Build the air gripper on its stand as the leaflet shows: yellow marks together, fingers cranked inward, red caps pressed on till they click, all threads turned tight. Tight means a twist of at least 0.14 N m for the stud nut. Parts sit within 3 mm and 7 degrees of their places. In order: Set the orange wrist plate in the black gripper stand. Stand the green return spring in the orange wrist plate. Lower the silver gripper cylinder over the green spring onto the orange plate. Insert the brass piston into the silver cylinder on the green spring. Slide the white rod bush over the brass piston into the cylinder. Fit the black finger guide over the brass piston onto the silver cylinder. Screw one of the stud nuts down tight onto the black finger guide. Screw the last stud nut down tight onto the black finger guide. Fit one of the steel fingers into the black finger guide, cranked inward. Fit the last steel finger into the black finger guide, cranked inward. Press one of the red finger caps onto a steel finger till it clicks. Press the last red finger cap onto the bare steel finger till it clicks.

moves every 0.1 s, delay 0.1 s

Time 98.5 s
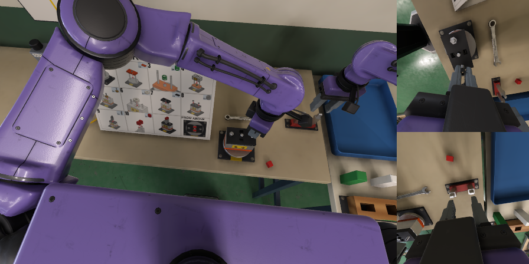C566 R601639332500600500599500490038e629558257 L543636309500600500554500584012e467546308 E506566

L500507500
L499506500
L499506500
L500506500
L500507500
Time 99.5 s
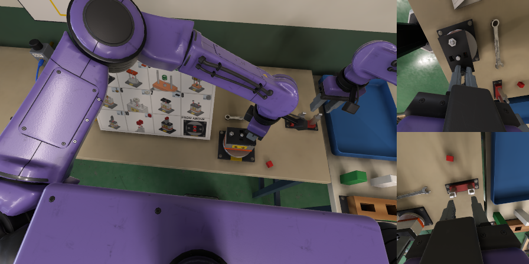C566 R601639332500600500599500490038e629558257 L543641309500600500553500585012e468548309 E506566

L500500501501547500500e493517508
L500500501501564500500
L501500501500569500500e491527510
L501500501500570500500
L501500500500571500500e493525507
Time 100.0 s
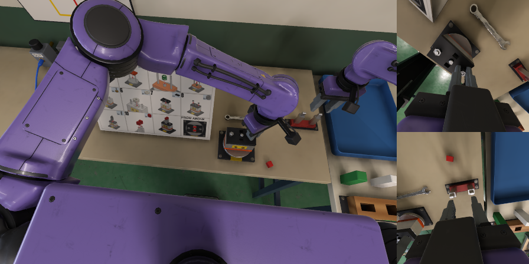C566 R601639332500600500599500490038e629558257 L543641309500600500593500536012e465554311 E506566

L501500500500571500500e492526506
L501500500500570500500
L501500500500570500500e496523503
L501500500500570500500e496522503
L500500499500571500500e495523502
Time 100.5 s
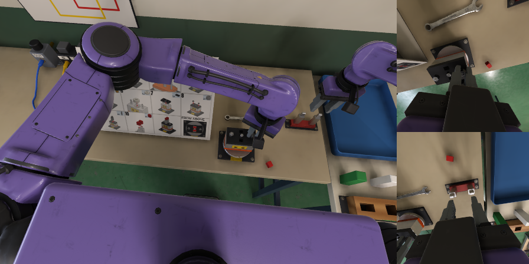C566 R601639332500600500599500490038e629558257 L544642309500600500577500436012e463564314 E506566

L500500499500571500500
L500501499500571500500e497521500
L500501499500570500500e498523499
L500501499500570500500
L499501499500570500500e496519499
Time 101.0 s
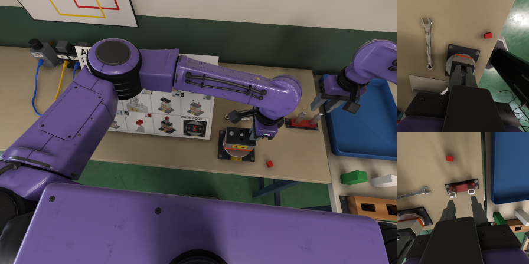C566 R601638332500600500599500490038e629558257 L544641309500600500482500402012e461574314 E506566

L499501499500571500500e497520498
L499501500500571500500
L499501500500571500500e497520497
L499501500500570500500
L499501500500570500500e498520496
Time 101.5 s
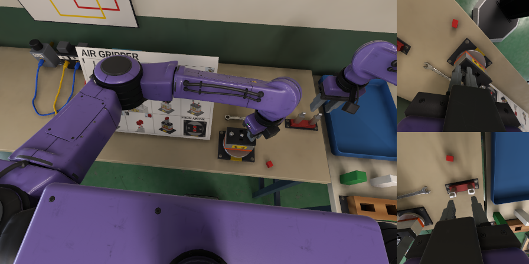C566 R601639332500600500599500490038e629558257 L543642308500600500406500467012e460582314 E506566

L499501500500571500500
L499501501500571500500e498519495
L499501501500571500500e499519494
L499501501500570500500
L499501501500571500500e500517494
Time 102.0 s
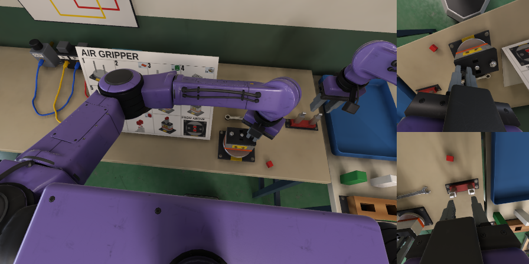C566 R601639332500600500599500490038e629558257 L543642308500600500425500566012e459589312 E506566

L499501501500571500500e500517494
L500501501500571500500e501517493
L500501501500570500500e502515493
L500501501500567500500e502514493
L500501501500547500500
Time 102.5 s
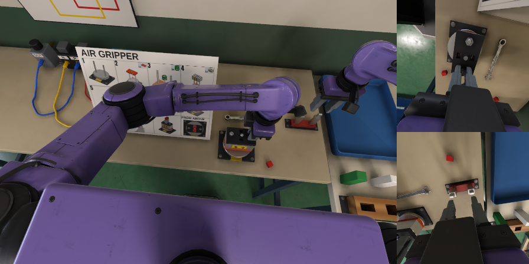C566 R601639332500600500599500490038e629558257 L543642309500600500521500598012e459596309 E506566

L500501501500525500510
hold
hold
hold
L500499499500496500500
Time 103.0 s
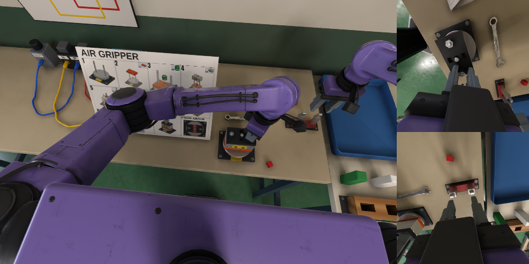C566 R601639332500600500599500490038e629558257 L543642309500600500559500581022e460599308 E506566

L501499498500477500500e500496502
L501499498500455500500e500493503
L501500499500438500500
L501500500500432500500e499486506
L500500500500430500500
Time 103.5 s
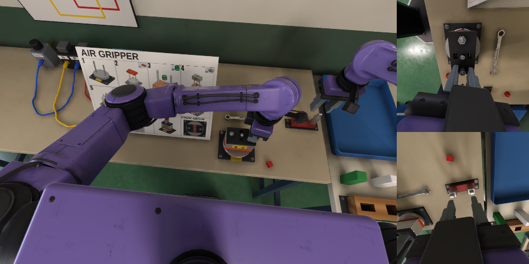C566 R601639332500600500599500490038e629558257 L543642309500600500510500600022e460595309 E506566

L500500500500430500500e499485506
L500499500500430500500e499486505
L500500500500430500500
L500499500500430500500e499485505
L499500500500430500500
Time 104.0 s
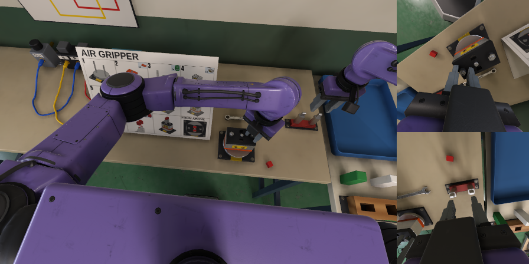C566 R601639332500600500599500490038e629558257 L543642309500600500425500567022e459590311 E506566

L499500500500430500500e500485504
L500500500500430500500e499483504
L500500500500430500500e501484503
L500499500500430500500e501483503
L500499500500430500500
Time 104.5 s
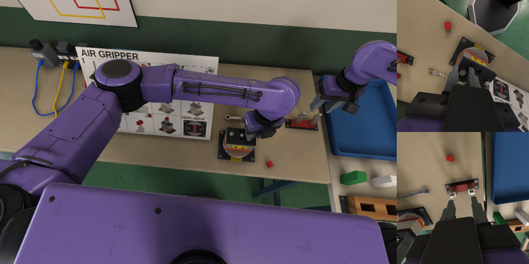C566 R601639332500600500599500490038e629558257 L543642309500600500405500469022e460582313 E506566

L500500500500430500500e502482502
L500500500500430500500
L500500500500430500500e501483501
L499499500500430500500
L499499500500430500500e504482500
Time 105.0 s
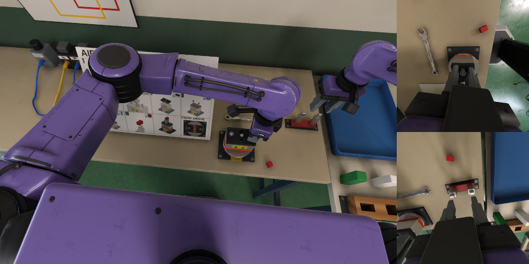C566 R601639332500600500599500490038e629558257 L543642309500600500480500402022e461574314 E506566

L500499500500430500500
L500500500500431499500e504483499
L500500500500431499500
L500500499500430499500e505479497
L499500500500430500500e506478496
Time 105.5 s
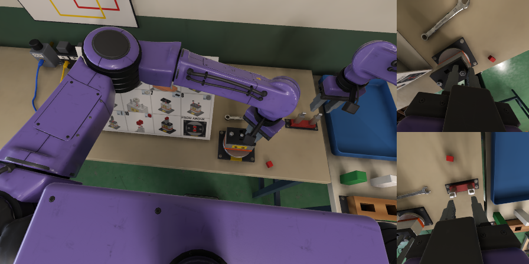C566 R601639332500600500599500490038e629558257 L543642309500600501575500433022e462565314 E506566

L499499500499430500500
L500499500499430500500e507478494
L500499500500430499500e508477493
L500500500500430500500e509479492
L500500500500434500500
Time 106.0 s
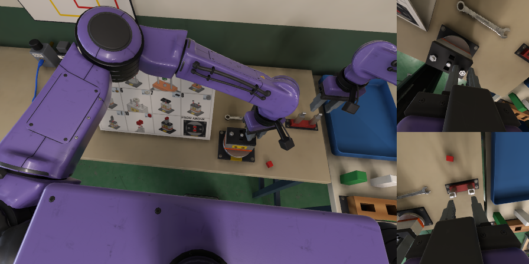C566 R601639332500600500599500490038e629558257 L543642309500600500595500532022e465555311 E506566

L500500500500454500500e507485493
L500499500500476500478
hold
hold
hold
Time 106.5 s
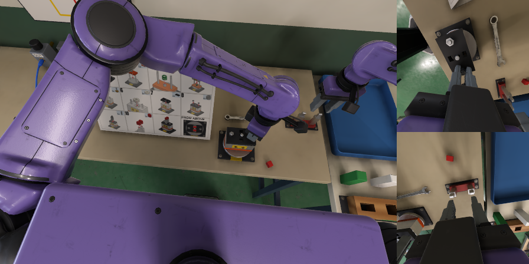C566 R601639332500600500599500490038e629558257 L543642309500600500559500581012e468550309 E506566

hold
hold
L499500501500523500500e495507504
L499500501500547499500e491516508
L499500501500564499500e489522510
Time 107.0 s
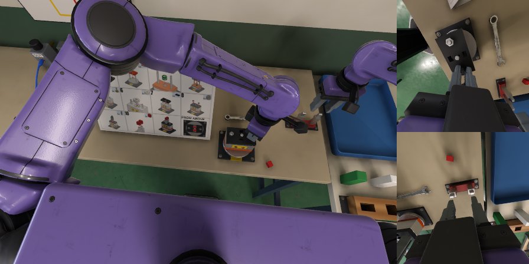C566 R601639332500600500599500490038e629558257 L543642309500600500563500577012e468550309 E506566

L500500501500568500500e490525509
L500500501500569500500
L500500501500570500500e493524506
L500500501500570500500e493522505
L500500501500570500500e491525505
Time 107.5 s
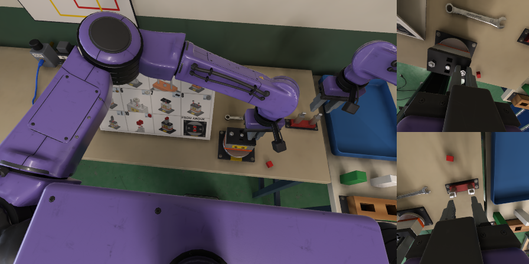C566 R601639332500600500599500490038e629558257 L543642309500600500599500489012e464560313 E506566

L500500501500570500500
L500500501500569500500e495522502
L500500501500570500500
L500500501500570500500e494521501
L500500500500570500500e496521500
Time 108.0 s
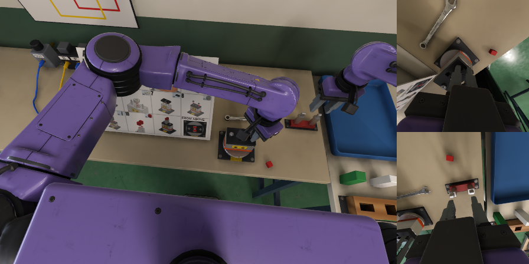C566 R601639332500600500599500490038e629559257 L543642309500600500540500408012e461570314 E506566

L500500500500570500500e497522499
L500500500500570500500
L500500500500570500500e498519498
L500500500500570500500
L500500500500570500500e497521497
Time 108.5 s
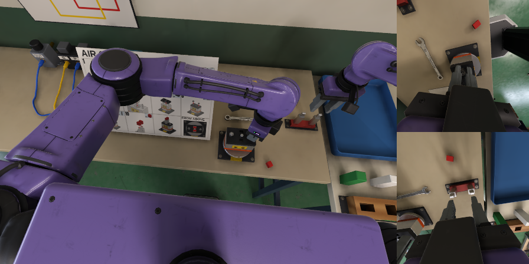C566 R601639332500600500599500490038e629559257 L543642309500600500441500420012e460578314 E506566

L500500500500570500500
L500500500500570500500e498520496
L500500500500570500500
L500500500500569500500e499519495
L500500500500569500500
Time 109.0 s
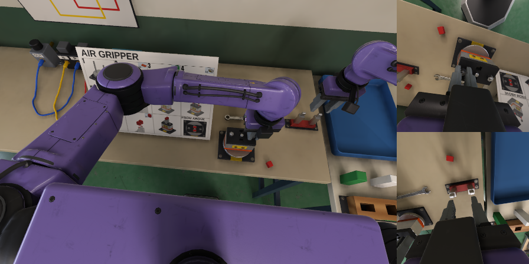C566 R601639332500600500599500490038e629558257 L543642309500600500401500511012e459586313 E506566

L500500500500570500500e499519494
L500500500500570500500
L500500500500570500500e500517494
L499500500500570500500e500516494
L499500500500570500500
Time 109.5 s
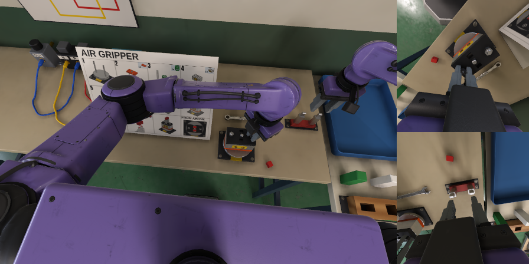C566 R601639332500600500599500490038e629558257 L543642309500600501460500591012e459593310 E506566

L499500500500570500500e501515493
L499500500500566500500
L499500500500547500500
L499500501500525500510
Le501503498
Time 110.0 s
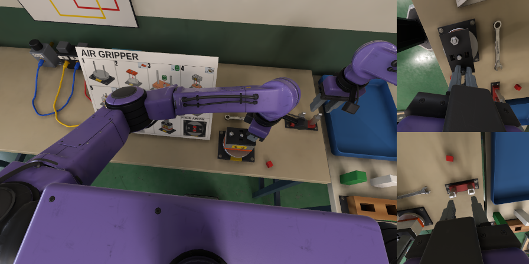C566 R601639332500600500599500490038e629558257 L543642309501600500553499585012e459598308 E506566

hold
L500500499
L500500499500495500500
L500500499500476500500e501496502
L500500500500454500500
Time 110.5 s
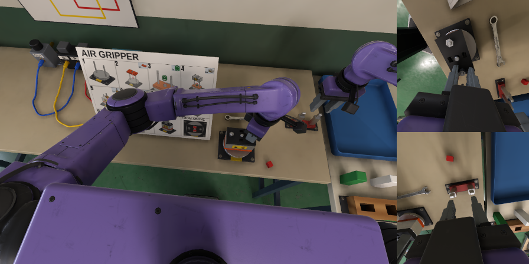C566 R601639332500600500599500490038e629559257 L543642309500600500558500581022e460599307 E506566

L500500500500438500500e500488506
L500499500500432500500
L500500500500431500500e499487506
L500499500500430500500e499488505
L500500500500430499500
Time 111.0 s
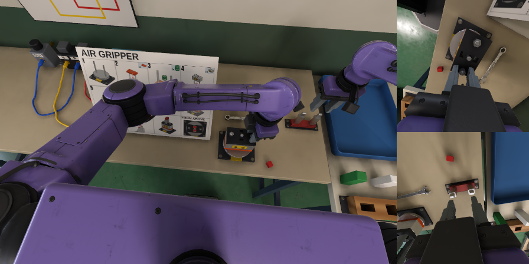C566 R601639332500600500599500490038e629558257 L543642309500600501479499598022e460594310 E506566

L499500500500430500500e499485505
L499500500500430500500
L500500500499430500500e499483505
L500499500500430499500e501486504
L500499500500430499500
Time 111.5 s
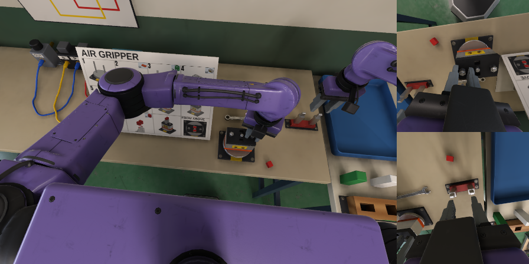C566 R601639332500600500599500490038e629558257 L543643309500600500405500530022e459587312 E506566

L500499500500430500500e501485503
L500500500500430500500
L500500499499430500500e501482503
L500500500500430500500e500481503
L500499500500430500500e501482502
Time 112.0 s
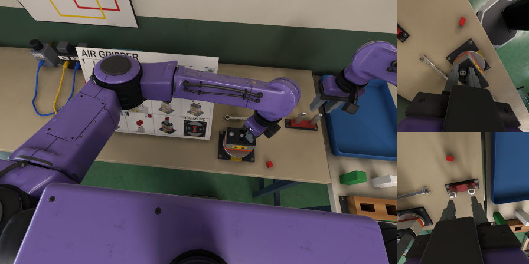C566 R601639332500600500599500490038e629559257 L543642309500600501426500433022e460580314 E506566

L499499500500431500500
L500499500500431500500e504481500
L500500500500430499500
L500500500500430499500e503482500
L499500500500430499500
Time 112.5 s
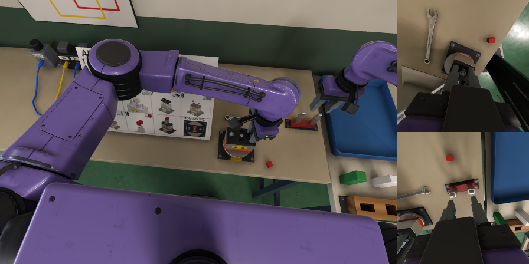C566 R601639332500600500599500490038e629559257 L543643309500600501521501402022e461572314 E506566

L499500500499430500500e505480498
L500499500499430500500e506479497
L500500500499430500500e505482497
L500499500500430500500
L499500500500430499500e507478495
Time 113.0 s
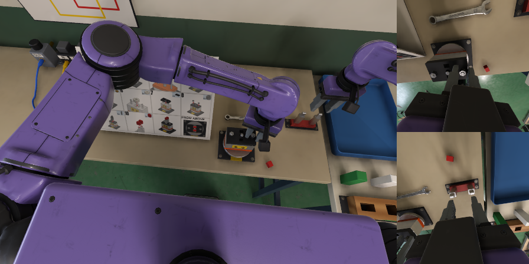C566 R601639332500600500599500490038e629558257 L543642309500600500595500470022e463562313 E506566

L500500500500430499500
L500500500500430500500e509478492
L500499500500434500500
L499499500500454500500e506486494
L499499500500476500478
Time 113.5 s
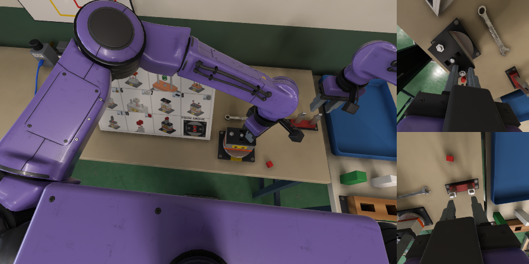C566 R601639332500600500599500490038e629558257 L543642309500600500574500567022e467552310 E506566

hold
hold
hold
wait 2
L500500500500523500500
L500500500500547500500e492516507
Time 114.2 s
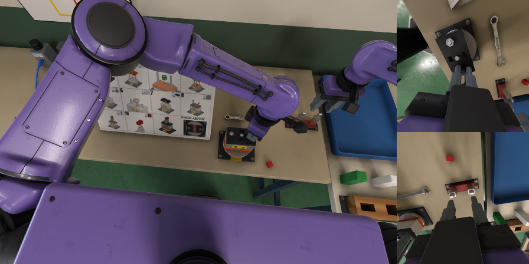C566 R601639332500600500599500490038e629558257 L543642309500600500559500581012e468550309 E506566

L500500500500564500500
L500500500500568500500e489525509
L500500500500569500500
L500500500500570500500e490526507
L500500500500570500500
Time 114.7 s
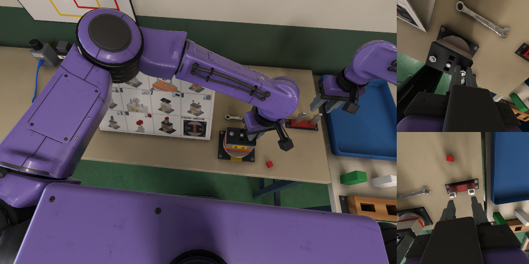C566 R601639332500600500599500490038e629558257 L543642309500600501599500510012e464558312 E506566

L500500500500570500500e494524504
L500500500500570500500e494523504
L500500500500570500500
L500500500500570500500e496523501
L500500500500570500500
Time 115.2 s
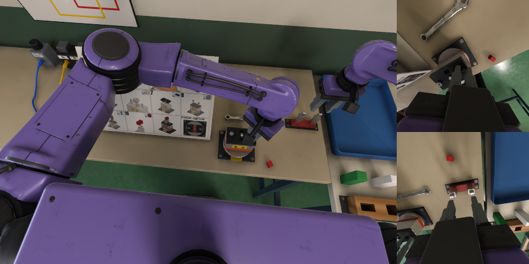C566 R601638332500600500599500490038e629558257 L543642309500600501558500419012e461568314 E506566

L499500500500570500500e496522500
L499500500500570500500e498522499
L499500500500570501500
L499500500500570500500e499519498
L500500500500570500500e499519497
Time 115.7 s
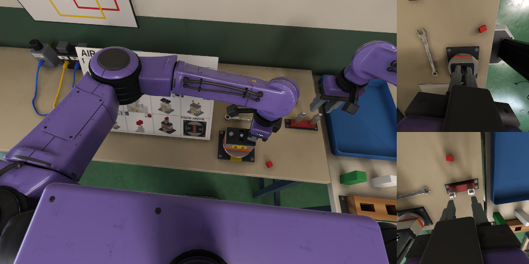C566 R601639332500600500599500490038e629559257 L543643309500600500449500414012e459579314 E506566

L500500501501570500500
L500500501501569500500e500519496
L500500501501569500500
L500500501500570500500e499517496
L500500501500570500500e499518495
